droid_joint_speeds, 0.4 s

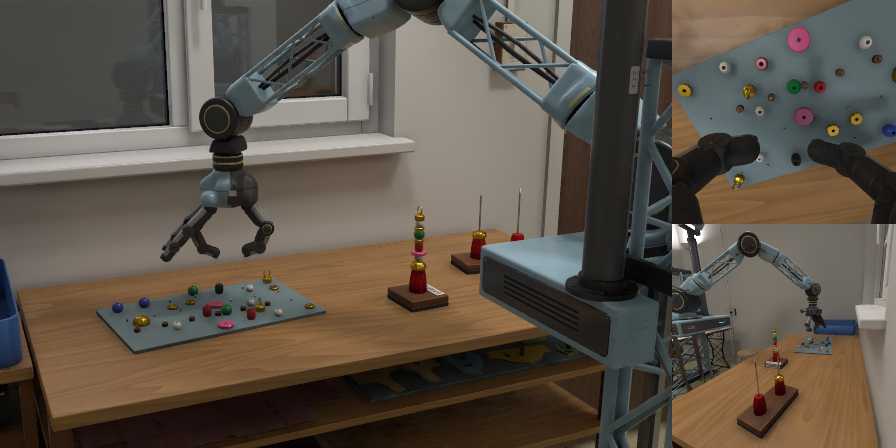R joints -23 52 20 78 -19 54 -27, 716 459 120, -1 0 -100, 28 96 0, 42, tips 0 -34 158, 30 125 157, 0 32 161, -30 125 157. Torso joints 485. Base. Camera -875 940 629, 88 -39 -26, -41 -91 0

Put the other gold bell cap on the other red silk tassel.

[-0.29, 0.29, 0.02, -0.51, -0.04, 0.21, -0.02, 0.72, 0.000, 0.000, 0.000, 0.000, 0.000, 0.000, 0.000, 0.000, 0.000, 0.000, 0.000, 0.000, 0.000, 0.000, 0.000, 0.000]
